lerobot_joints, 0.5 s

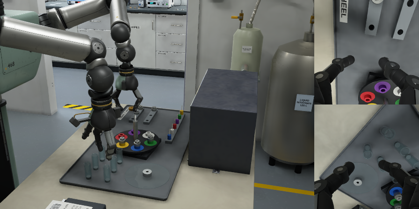R joints 118 30 -128 91 -67 24 6, 586 -228 121, -1 0 -100, -78 62 1, 40, tips 0 -30 145, 23 101 131, 0 28 147, -23 101 131. L joints 115 34 -120 112 -69 13 -7, 495 175 89, 0 1 -100, 99 13 0, 40, tips 0 30 145, 23 -100 131, 0 -28 147, -23 -102 129. Torso joints 726. Base. Camera 1036 -1080 670, -29 88 -38, 95 31 0
{"right_j1.pos": 118.4, "right_j2.pos": 30.3, "right_j3.pos": -127.6, "right_j4.pos": 90.6, "right_j5.pos": -67.3, "right_j6.pos": 24.2, "right_j7.pos": 5.6, "right_grip.pos": 32, "right_thumb_x.pos": 0.0, "right_thumb_y.pos": -29.8, "right_thumb_z.pos": 145.0, "right_index_x.pos": 23.0, "right_index_y.pos": 101.0, "right_index_z.pos": 130.7, "right_middle_x.pos": 0.0, "right_middle_y.pos": 27.8, "right_middle_z.pos": 146.7, "right_ring_x.pos": -23.0, "right_ring_y.pos": 101.0, "right_ring_z.pos": 130.7, "left_j1.pos": 114.6, "left_j2.pos": 33.5, "left_j3.pos": -119.7, "left_j4.pos": 111.6, "left_j5.pos": -68.7, "left_j6.pos": 12.8, "left_j7.pos": -7.1, "left_grip.pos": 32, "left_thumb_x.pos": 0.0, "left_thumb_y.pos": 29.7, "left_thumb_z.pos": 145.3, "left_index_x.pos": 23.0, "left_index_y.pos": -100.5, "left_index_z.pos": 131.1, "left_middle_x.pos": 0.0, "left_middle_y.pos": -28.0, "left_middle_z.pos": 147.0, "left_ring_x.pos": -23.0, "left_ring_y.pos": -102.5, "left_ring_z.pos": 129.1, "t1.pos": 726.1, "forward.pos": 0.0, "left.pos": 0.0, "turn_left.pos": 0.0}

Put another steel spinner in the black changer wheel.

{"right_j1.pos": 118.4, "right_j2.pos": 30.3, "right_j3.pos": -127.6, "right_j4.pos": 90.6, "right_j5.pos": -67.4, "right_j6.pos": 24.2, "right_j7.pos": 5.5, "right_grip.pos": 32, "right_thumb_x.pos": 0.0, "right_thumb_y.pos": -29.5, "right_thumb_z.pos": 145.5, "right_index_x.pos": 23.0, "right_index_y.pos": 103.3, "right_index_z.pos": 129.1, "right_middle_x.pos": 0.0, "right_middle_y.pos": 27.4, "right_middle_z.pos": 146.5, "right_ring_x.pos": -23.0, "right_ring_y.pos": 103.3, "right_ring_z.pos": 129.2, "left_j1.pos": 114.6, "left_j2.pos": 45.6, "left_j3.pos": -126.4, "left_j4.pos": 111.3, "left_j5.pos": -67.1, "left_j6.pos": 9.1, "left_j7.pos": -24.3, "left_grip.pos": 32, "left_thumb_x.pos": 0.0, "left_thumb_y.pos": 29.6, "left_thumb_z.pos": 145.4, "left_index_x.pos": 23.0, "left_index_y.pos": -102.5, "left_index_z.pos": 129.1, "left_middle_x.pos": 0.0, "left_middle_y.pos": -27.9, "left_middle_z.pos": 147.0, "left_ring_x.pos": -23.0, "left_ring_y.pos": -102.1, "left_ring_z.pos": 129.4, "t1.pos": 725.3, "forward.pos": -0.1, "left.pos": 0.0, "turn_left.pos": 0.0}
